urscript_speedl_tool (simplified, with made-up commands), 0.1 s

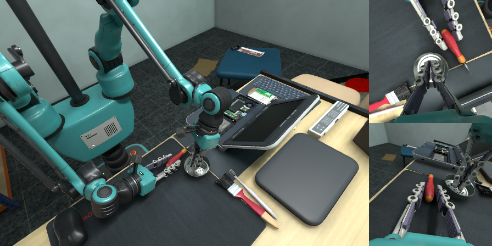R -114 596 393, 62 38 69, 74 0 -67, 30. L -31 582 368, -31 94 -15, -44 0 90, 4. Camera 620, -8 71 70, 99 11 0

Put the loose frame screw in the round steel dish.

right: speedl(in_tool([0.000, 0.000, 0.000, 0.00, 0.00, 0.00]), a=5)
right: rq_move(188)
left: speedl(in_tool([-0.004, 0.001, 0.007, 0.00, 0.00, 0.00]), a=5)
left: rq_move(255)
